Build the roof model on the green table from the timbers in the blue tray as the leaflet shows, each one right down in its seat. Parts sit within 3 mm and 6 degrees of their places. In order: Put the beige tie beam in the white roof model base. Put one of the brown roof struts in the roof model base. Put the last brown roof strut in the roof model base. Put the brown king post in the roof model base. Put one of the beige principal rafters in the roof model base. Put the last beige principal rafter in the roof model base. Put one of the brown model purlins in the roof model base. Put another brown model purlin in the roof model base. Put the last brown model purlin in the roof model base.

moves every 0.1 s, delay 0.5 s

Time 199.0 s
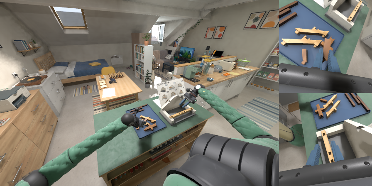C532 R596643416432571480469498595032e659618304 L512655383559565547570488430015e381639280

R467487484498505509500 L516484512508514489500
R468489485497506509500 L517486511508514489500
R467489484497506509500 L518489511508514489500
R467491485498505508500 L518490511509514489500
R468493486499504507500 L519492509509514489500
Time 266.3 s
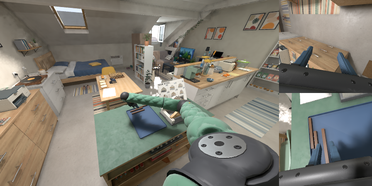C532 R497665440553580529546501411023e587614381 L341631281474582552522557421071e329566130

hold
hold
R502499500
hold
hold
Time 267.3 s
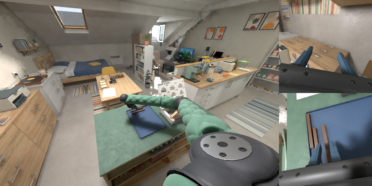C532 R496671442555579526543500410023e584611383 L341630281474582552522557421071e329566130

R510523504500500501500e496496503
R508516503
R506511501
hold
hold
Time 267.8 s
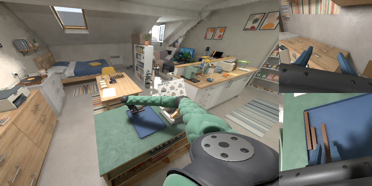C532 R498679443555580525543499410023e584607385 L341631281474582552522557421071e329566130

R501499500
R501499500500500500477
hold
hold
hold
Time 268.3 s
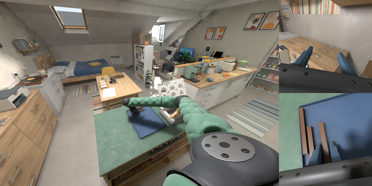C532 R500685444554580526543500410023e585607384 L341630281474582552522557421071e329566130

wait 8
R502486499
R503473499
R507459499500498500500
R512454497500495500500
R519454496500490500500
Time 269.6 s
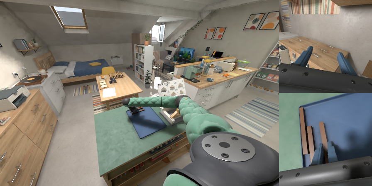C532 R500685444554580526543500410013e585607384 L341630281474582552522557421071e329566130

R524459495500484500500
R528466495500481500500
R530470495500481500500
R530475495499481500500
R531477494499480500500
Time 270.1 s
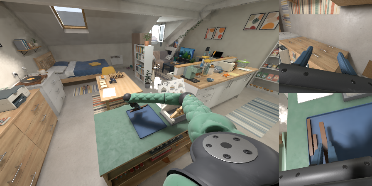C532 R504668443553580529548500412013e591601385 L341630281474582552522557421071e330566130

R532479494500480500500
R534479493500480500500
R535480493500480500500
R534482492500480501500
R535484492500480501500
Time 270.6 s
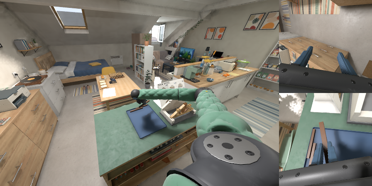C532 R519651441539580545576500435013e616585377 L341630281474582552522557421071e329566130

R536485492500480500500
R536486492500480500500
R535488492500480500500
R536488491500480500500
R536489491500480501500
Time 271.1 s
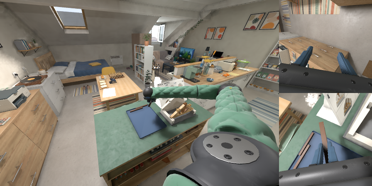C532 R534643438522580556593500463013e635574366 L341630281474582552522557421071e329566131

R537490491500480501500
R538491491500480500500e523471460
R537493491500480500500e520474462
R539494491500480500500e516474463
R543497491500482501500
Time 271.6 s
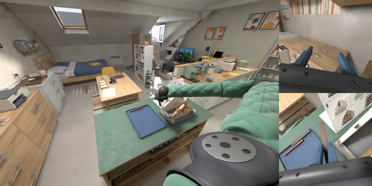C532 R552637434502580560600499497013e655557345 L341630282474582552522557421071e328567131

R546502492500485500500
R544510497500491500500
R533521502
R518525503
R506523501
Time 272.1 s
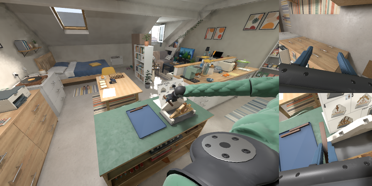C532 R571634430481580557595500532013e667540324 L340630282474582552522557421071e328566132

R501513499
R500503498
hold
hold
hold
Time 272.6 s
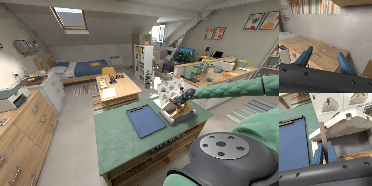C532 R587643430475580554591500542013e669532316 L340630282474582552522557421071e327567132

hold
R499499499
R498499499
hold
hold
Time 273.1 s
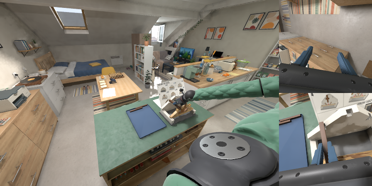C532 R587645430475580554591500542013e669533317 L340630282474582552522557421071e328567132

R500497498
hold
R500499498501499498500
R500501498504499493500
R500502499506499489500
R501501499506499487500
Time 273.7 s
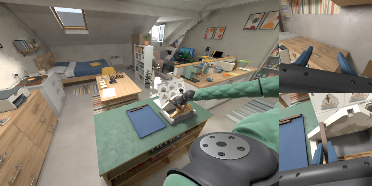C532 R587645430475580554591500542013e669534317 L340630282474582552522557421071e328567132

R502501499506499487500
R501500498507499488500
R501500499506499490500
R501500499503500495500
R501501499
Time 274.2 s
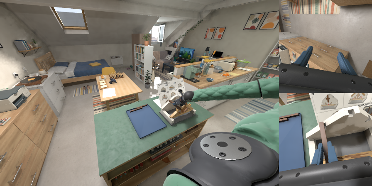C532 R587646430481580557590491543013e669536318 L340630282474582552522557421071e328567132

R501502499500501500500
R499502499
R498501498500501500500
R498500498499501502500
R498501498497501505500
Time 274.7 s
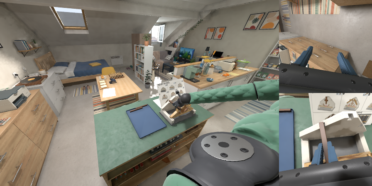C532 R588647430494576564586471543013e668539320 L340630282474582552522557421071e328567132

R499502499495500509500
R499503499494499512500
R500503499494499513500
R500504500494500512500
R500503500494500511500
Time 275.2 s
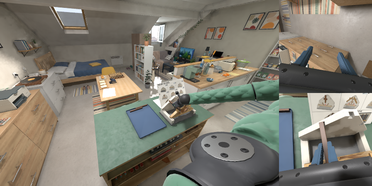C532 R587649430495576564587472541013e668540321 L340630282474582552522557421071e328567132

R499501500497500507500
hold
R500500499500500500500
hold
hold
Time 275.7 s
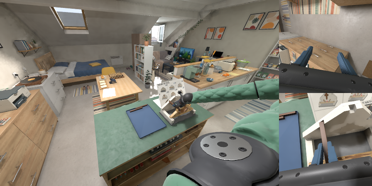C532 R587651431478580556591496542013e668536320 L340630282474582552522557421071e327567132

R500498499
hold
hold
hold
R500498499500500500510
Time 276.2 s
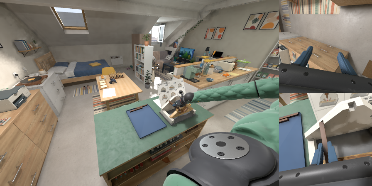C532 R588651431474580554591500542013e668536320 L340630282474582552522557421071e328567132

hold
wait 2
R500498498
R502493494
R504485488
R506475483
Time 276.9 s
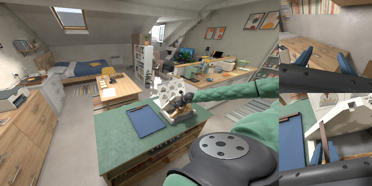C532 R588651431474580554591500542023e668535320 L340630282474582552522557421071e328567132

R505466479
R490464483500502500500
R469468490499506501497
R453479500497512501500
R450489506496517501500
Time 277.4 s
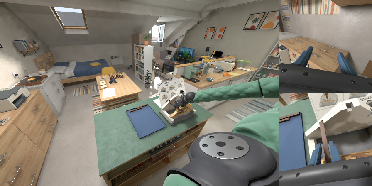C532 R589648428474580554591500542023e668533317 L340630282474582552522557421071e328567131

R451497509496519501500
R452500509496520501500
R453502509496520501500
R454503508497520501500
R453505508497520501500
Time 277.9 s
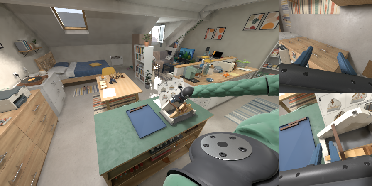C532 R577634424480581555595502531020e670531314 L340630283474582552522557421071e327567133

R453506509497520501500
R454508510496520501500
R453510511496521501500
R455511510496520501500
R455511510497520501500
